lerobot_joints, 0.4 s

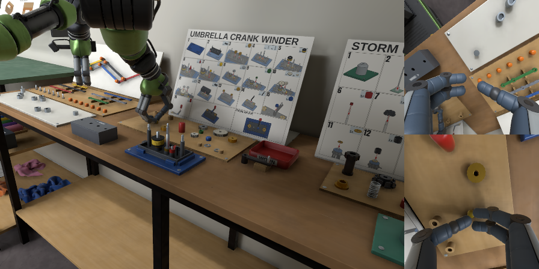R joints -45 34 45 -38 -61 -109, 552 167 13, 0 0 -100, -98 22 0, 0, tips 0 -9 129, 12 11 131, -12 7 130. L joints 17 -4 113 -22 -76 -146, 460 377 109, 0 0 -100, 62 79 0, 17, tips 0 18 129, 12 -17 131, -12 -17 131. Torso joints 640. Base. Camera -50 -405 302, 78 51 -37, 56 -83 5
{"right_j1.pos": -45.0, "right_j2.pos": 33.5, "right_j3.pos": 45.4, "right_j4.pos": -38.3, "right_j5.pos": -60.8, "right_j6.pos": -108.5, "right_grip.pos": 0, "right_thumb_x.pos": 0.0, "right_thumb_y.pos": -8.7, "right_thumb_z.pos": 128.9, "right_index_x.pos": 11.5, "right_index_y.pos": 10.6, "right_index_z.pos": 131.2, "right_middle_x.pos": -11.5, "right_middle_y.pos": 6.9, "right_middle_z.pos": 129.5, "left_j1.pos": 16.7, "left_j2.pos": -3.6, "left_j3.pos": 113.2, "left_j4.pos": -22.3, "left_j5.pos": -76.2, "left_j6.pos": -146.1, "left_grip.pos": 14, "left_thumb_x.pos": 0.0, "left_thumb_y.pos": 17.7, "left_thumb_z.pos": 129.5, "left_index_x.pos": 11.5, "left_index_y.pos": -16.7, "left_index_z.pos": 130.8, "left_middle_x.pos": -11.5, "left_middle_y.pos": -16.6, "left_middle_z.pos": 130.5, "t1.pos": 639.7, "forward.pos": 0.0, "left.pos": 0.0, "turn_left.pos": 0.0}

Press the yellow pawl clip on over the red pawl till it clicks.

{"right_j1.pos": -45.0, "right_j2.pos": 30.2, "right_j3.pos": 62.1, "right_j4.pos": -34.7, "right_j5.pos": -71.5, "right_j6.pos": -117.2, "right_grip.pos": 0, "right_thumb_x.pos": 0.0, "right_thumb_y.pos": -7.7, "right_thumb_z.pos": 128.0, "right_index_x.pos": 11.5, "right_index_y.pos": 7.2, "right_index_z.pos": 129.5, "right_middle_x.pos": -11.5, "right_middle_y.pos": 6.8, "right_middle_z.pos": 129.4, "left_j1.pos": 16.7, "left_j2.pos": -3.7, "left_j3.pos": 113.2, "left_j4.pos": -22.3, "left_j5.pos": -76.2, "left_j6.pos": -146.1, "left_grip.pos": 13, "left_thumb_x.pos": 0.0, "left_thumb_y.pos": 17.2, "left_thumb_z.pos": 129.7, "left_index_x.pos": 11.5, "left_index_y.pos": -16.6, "left_index_z.pos": 130.8, "left_middle_x.pos": -11.5, "left_middle_y.pos": -17.0, "left_middle_z.pos": 130.9, "t1.pos": 639.8, "forward.pos": -0.1, "left.pos": 0.0, "turn_left.pos": 0.0}
